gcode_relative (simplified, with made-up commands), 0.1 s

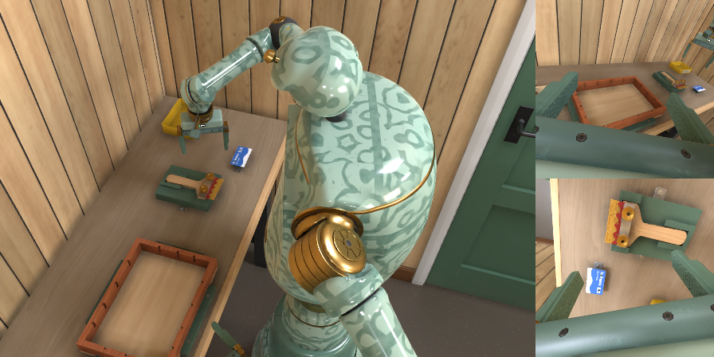R 343 -336 1043, 0 0 -100, 98 20 0, 110. L 272 298 1131, 67 -72 -15, -73 -68 3, 110. Base. Camera 102 727 2138, 4 -66 -75, -100 -6 1

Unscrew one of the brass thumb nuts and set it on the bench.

T1 G91 G1 X0.9 Y0.0 Z-8.5
